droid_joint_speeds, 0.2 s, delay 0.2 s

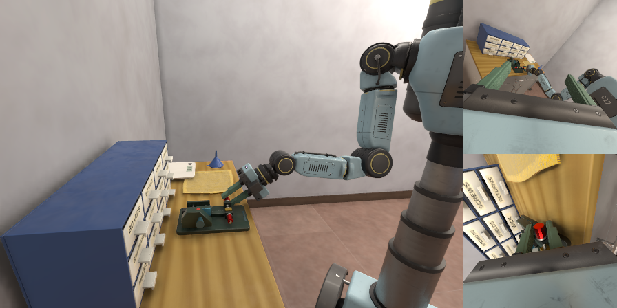R joints 10 -12 47 98 -9 -42 84, 430 -527 847, 61 -56 -56, -39 40 -83, 26. L joints 54 36 -30 87 -51 72 -34, 493 112 1247, -5 -100 -7, -92 1 39, 110. Torso joints 369. Camera 929 -132 1226, -75 -58 -33, -61 79 1

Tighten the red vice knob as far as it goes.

[0.70, 0.50, 0.09, -0.67, -0.32, -1.50, 0.02, 0.76, 0.00, 0.00, 0.00, 0.00, 0.00, 0.00, 0.00, 0.00, 0.000]
